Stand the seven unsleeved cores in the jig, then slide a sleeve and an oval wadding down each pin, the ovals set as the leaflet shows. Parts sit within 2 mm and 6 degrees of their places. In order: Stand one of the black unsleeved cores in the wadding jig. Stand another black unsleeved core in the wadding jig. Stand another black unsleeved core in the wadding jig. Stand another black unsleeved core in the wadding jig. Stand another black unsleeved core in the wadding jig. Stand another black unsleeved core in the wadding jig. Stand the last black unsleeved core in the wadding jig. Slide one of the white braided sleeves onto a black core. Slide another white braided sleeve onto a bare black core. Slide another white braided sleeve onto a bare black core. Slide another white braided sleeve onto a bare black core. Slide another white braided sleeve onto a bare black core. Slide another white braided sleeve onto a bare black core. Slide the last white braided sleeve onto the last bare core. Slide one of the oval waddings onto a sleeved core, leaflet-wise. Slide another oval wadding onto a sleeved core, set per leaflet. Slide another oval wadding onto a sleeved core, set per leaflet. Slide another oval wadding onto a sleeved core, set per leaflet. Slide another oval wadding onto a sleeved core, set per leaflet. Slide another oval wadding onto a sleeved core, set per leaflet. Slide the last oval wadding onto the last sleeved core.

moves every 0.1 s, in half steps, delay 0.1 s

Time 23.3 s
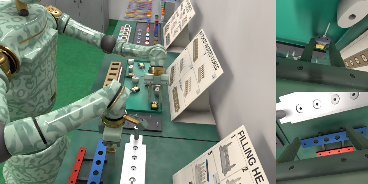C538 R492652363501600500495500400110e429606328 L530670446499585448600500499034e471632514

hold
L500498500
hold
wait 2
L497484499
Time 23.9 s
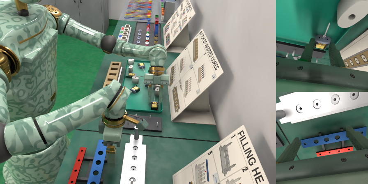C538 R492652363501600500495500400110e429606328 L530670446499585448600500499034e471632514

L496468500500502500500
L493450504503508496500
L490440506507516492500
L479452507512530489500
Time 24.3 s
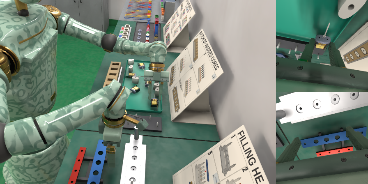C538 R492652363501600500495500400110e429606328 L530664446499586449600499497034e472629515

L472472511516540484500
L468488513519546480500
L467496514520550478500
L467498514521552479500
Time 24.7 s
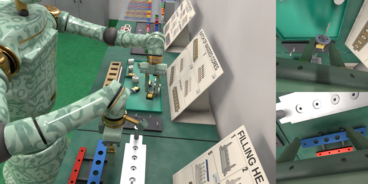C538 R492652363501600500495500400110e429606328 L525657448497591459594489469034e474623518

L468496516521552479500
L468496516521552479500e502484512
L468498516521550479500
L469496515520550478500
